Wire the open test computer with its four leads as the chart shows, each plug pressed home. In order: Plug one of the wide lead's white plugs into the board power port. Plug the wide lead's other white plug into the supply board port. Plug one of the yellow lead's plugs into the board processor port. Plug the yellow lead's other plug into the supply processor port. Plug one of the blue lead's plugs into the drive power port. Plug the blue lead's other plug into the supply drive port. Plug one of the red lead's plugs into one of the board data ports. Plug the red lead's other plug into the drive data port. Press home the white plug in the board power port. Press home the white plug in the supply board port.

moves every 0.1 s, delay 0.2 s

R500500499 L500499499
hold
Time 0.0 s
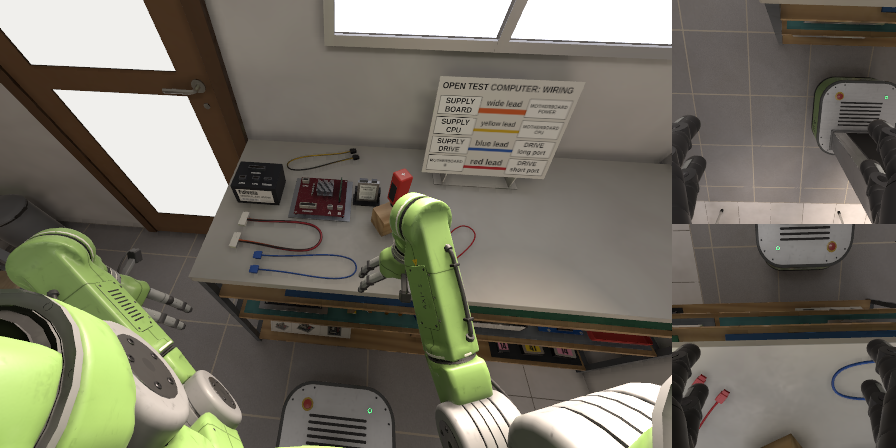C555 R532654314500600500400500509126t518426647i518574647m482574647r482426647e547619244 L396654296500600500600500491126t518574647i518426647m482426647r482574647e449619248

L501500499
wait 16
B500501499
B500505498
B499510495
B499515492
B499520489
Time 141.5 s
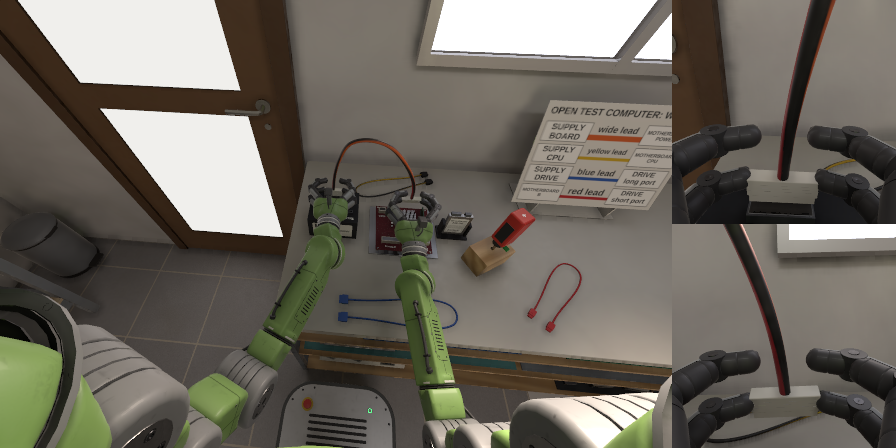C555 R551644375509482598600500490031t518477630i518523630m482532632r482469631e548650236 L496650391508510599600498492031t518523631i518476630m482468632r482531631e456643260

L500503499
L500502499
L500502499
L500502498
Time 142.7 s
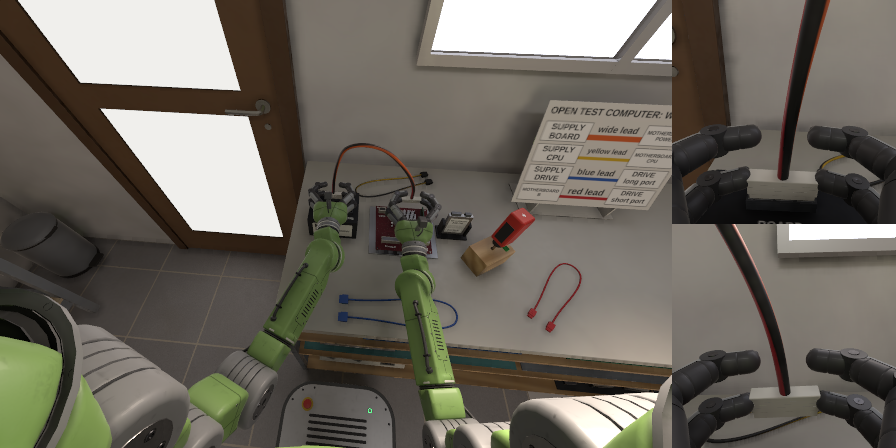C555 R551644375509482598600500490031t518477630i518523630m482532632r482469631e548650236 L496653391508510599600498492031t518523631i518476630m482468632r482531631e456644260

L499507499
L499509498
L499512498
L499513498
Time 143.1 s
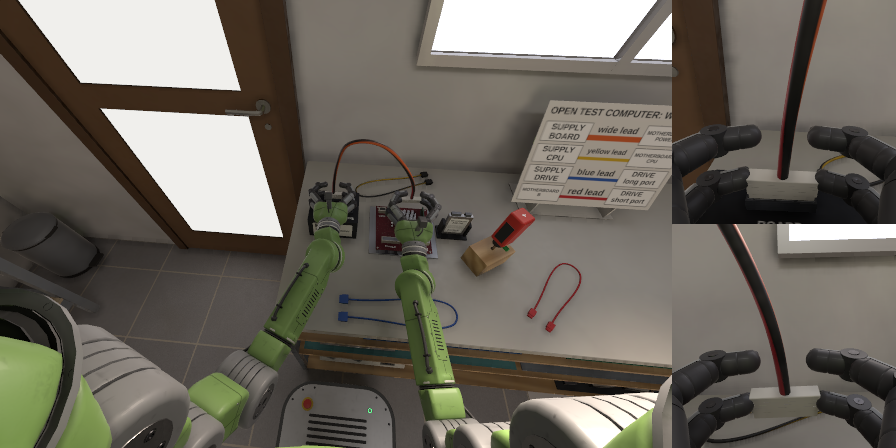C555 R551644375509482598600500490031t518477630i518523630m482532632r482469631e548650237 L497654391508510599600498492031t518523631i518476630m482468632r482531631e457644261

L499516497
L499517497499500500500
L499515497
hold
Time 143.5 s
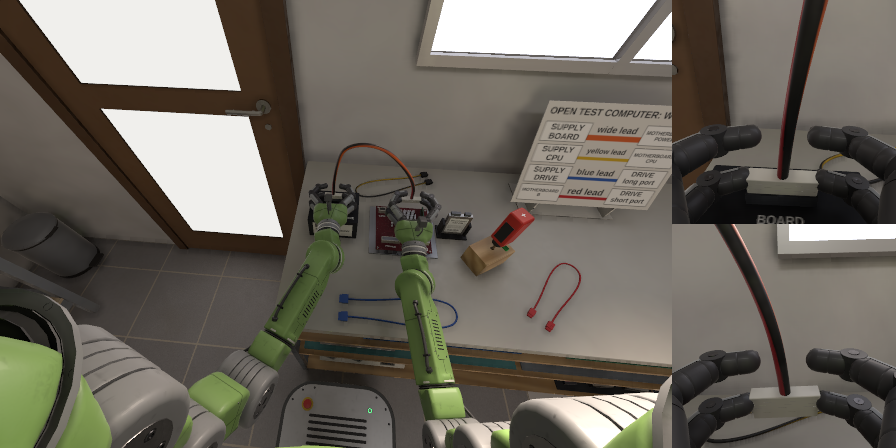C555 R551644375509482598600500490031t518477630i518523630m482532632r482469631e548650237 L497655391508509599600498492031t518523631i518476630m482468632r482531631e457644261

hold
hold
hold
hold
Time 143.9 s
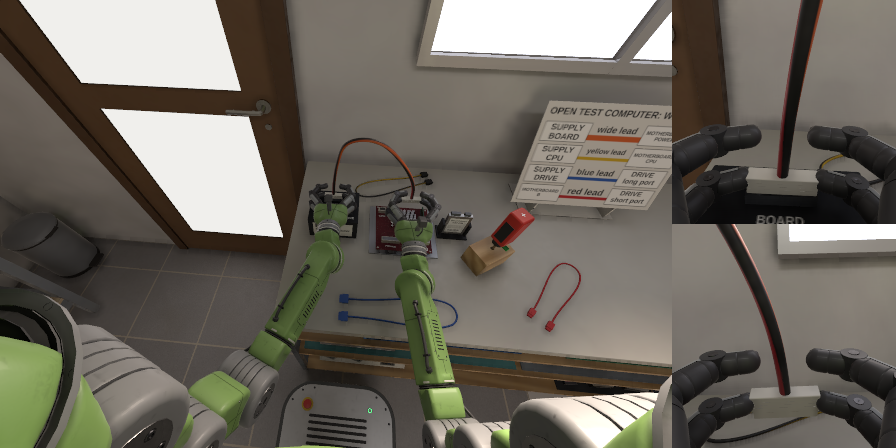C555 R551644375509482598600500490031t518477630i518523630m482532632r482469631e548650237 L497655392508508599600498492031t518523631i518476630m482468632r482531631e457645261

hold
hold
hold
hold
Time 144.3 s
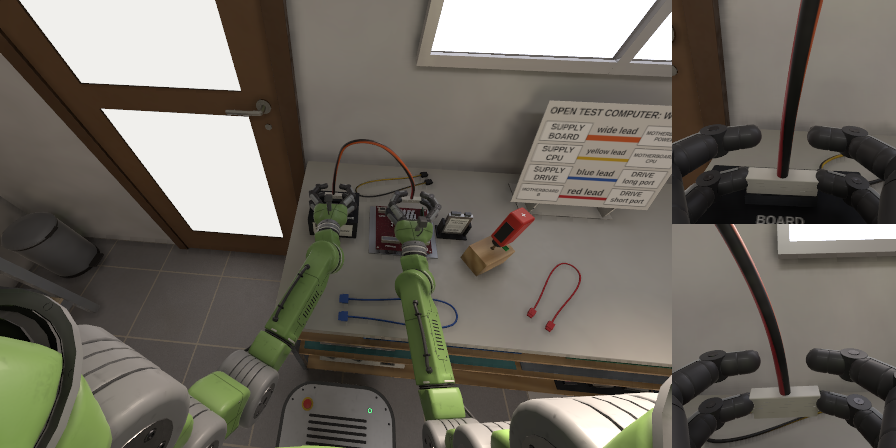C555 R551644375509482598600500490031t518477630i518523630m482532632r482469631e548650237 L497655392508508599600498492031t518523631i518476630m482468632r482531631e457645261

hold
hold
hold
hold
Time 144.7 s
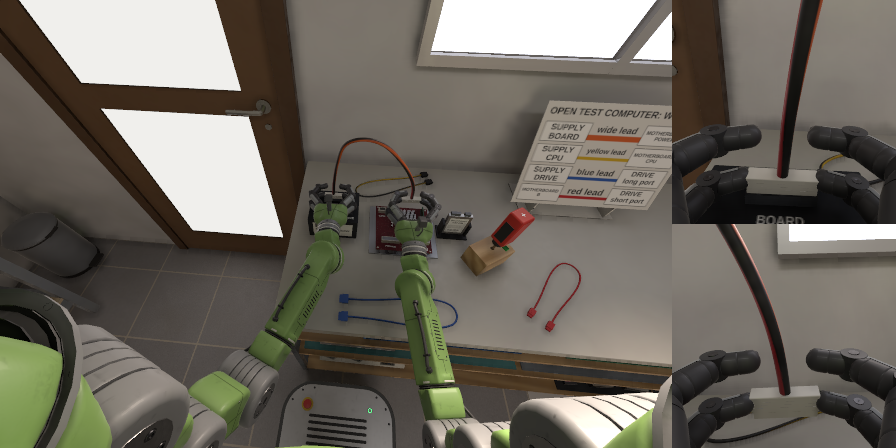C555 R551644375509482598600500490031t518477630i518523630m482532632r482469631e548650237 L497655392508509599600498492031t518523631i518476630m482468632r482531631e457645261

hold
hold
hold
hold
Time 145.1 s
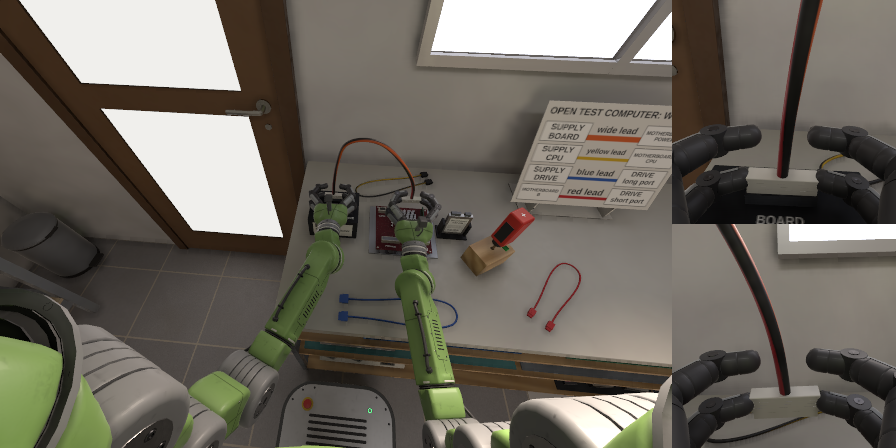C555 R551644375509482598600500490031t518477630i518523630m482532632r482469631e548650237 L497655392508509599600498492031t518523631i518476630m482468632r482531631e457645261

hold
hold
hold
hold
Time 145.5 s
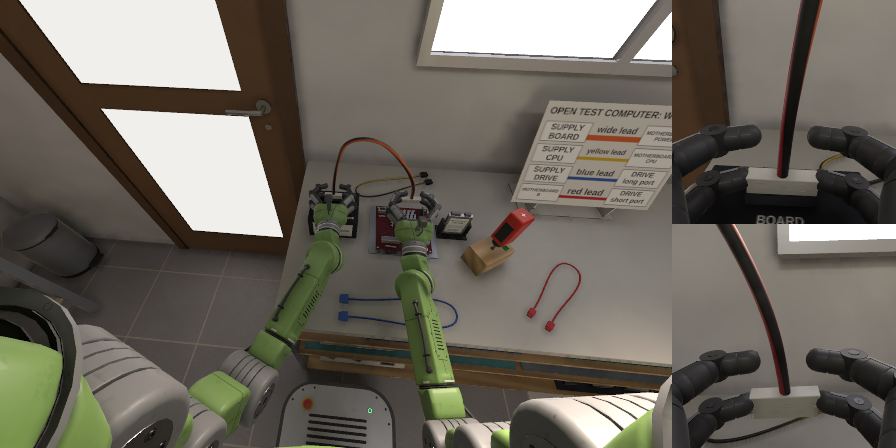C555 R551644375509482598600500490031t518477630i518523630m482532632r482469631e548650237 L497655392508509599600498492031t518523631i518476630m482468632r482531631e457645261

hold
hold
hold
hold
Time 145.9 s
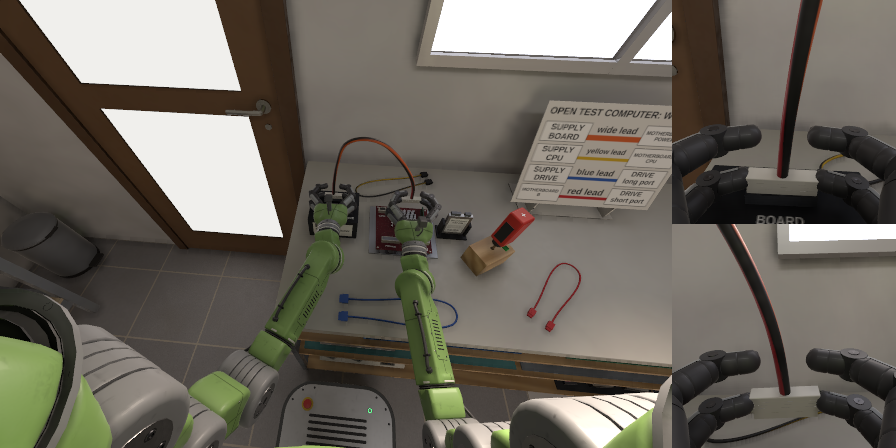C555 R551644375509482598600500490031t518477630i518523630m482532632r482469631e548650237 L497655392508509599600498492031t518523631i518476630m482468632r482531631e457645261

hold
hold
hold
hold
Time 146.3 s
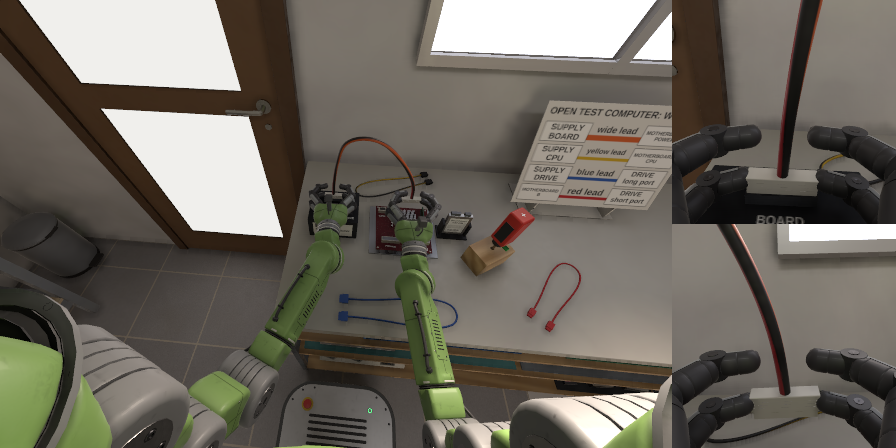C555 R551644375509482598600500490031t518477630i518523630m482532632r482469631e548650237 L497655392508509599600498492031t518523631i518476630m482468632r482531631e457645261

hold
hold
hold
hold
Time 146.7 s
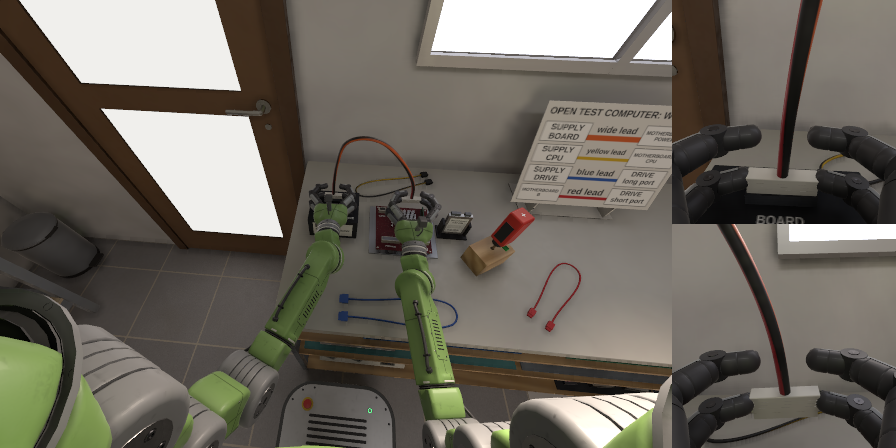C555 R551644375509482598600500490031t518477630i518523630m482532632r482469631e548650237 L497655392508509599600498492031t518523631i518476630m482468632r482531631e457645261

hold
hold
hold
hold
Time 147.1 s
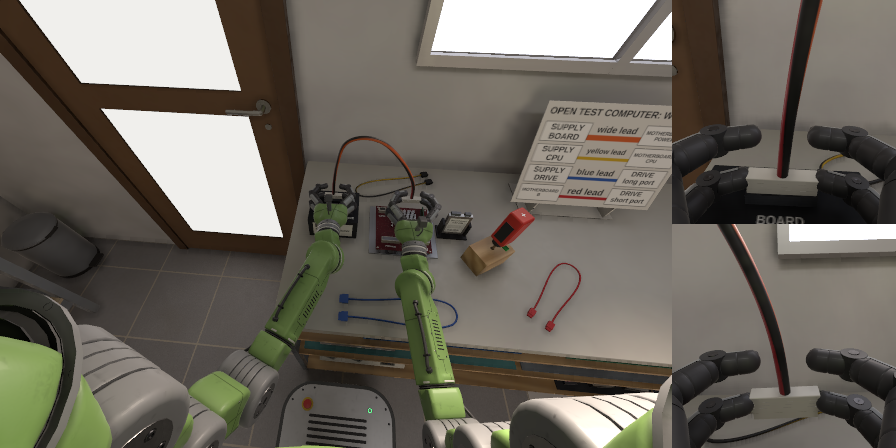C555 R551644375509482598600500490031t518477630i518523630m482532632r482469631e548650237 L497655392508509599600498492031t518523631i518476630m482468632r482531631e457645261

hold
hold
hold
hold
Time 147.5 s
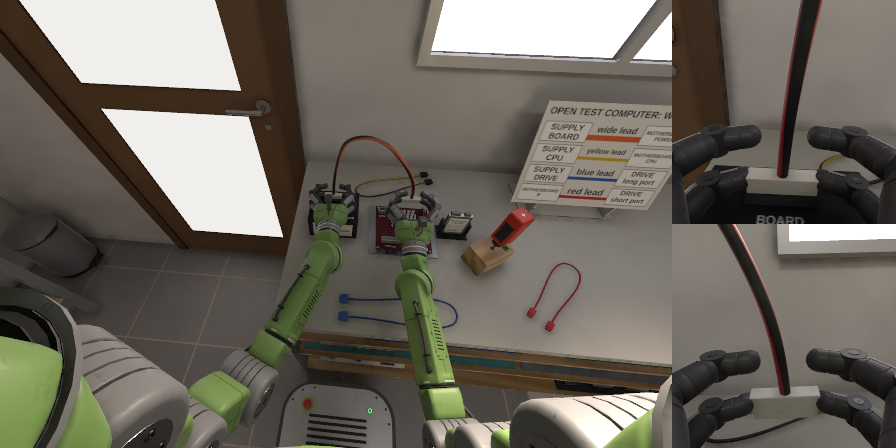C555 R551644375509482598600500490031t518477630i518523630m482532632r482469631e548650237 L497655392508509599600498492031t518523631i518476630m482468632r482531631e457645261

hold
hold
hold
hold
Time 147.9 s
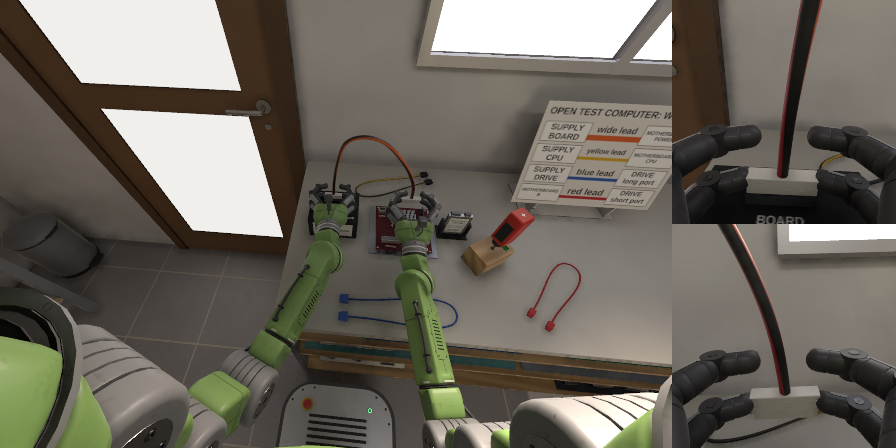C555 R551644375509482598600500490031t518477630i518523630m482532632r482469631e548650237 L497655392508509599600498492031t518523631i518476630m482468632r482531631e457645261

hold
hold
hold
hold
